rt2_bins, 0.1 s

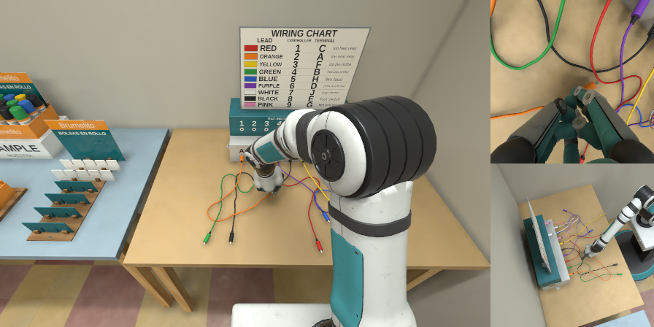R 562 87 879, 23 -23 -95, -49 -87 10, 16, tips 0 24 105, 9 -4 149, 6 12 151, 4 -10 125, 23 9 79. Base. Head 0 45. Camera 24 188 1557, 71 0 -71, 0 -100 0

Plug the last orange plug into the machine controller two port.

0 130 134 133 128 128 138 222 128 128 128 128 128 128 128 128 128 128 128 128 128 128 128 128 128 128 128 128
